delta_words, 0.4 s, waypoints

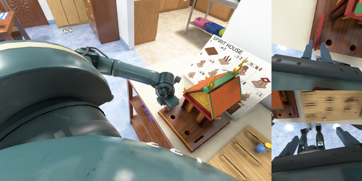R 375 175 29, 0 100 0, 66 0 -75, 110. L 162 548 380, 23 96 14, 53 0 -85, 23. Base. Head 49 49. Camera 630, 0 75 66, 100 0 0

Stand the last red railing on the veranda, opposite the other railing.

R right 0 L left 29 up 90 near 24 tipaway 0 open 5 B500500500
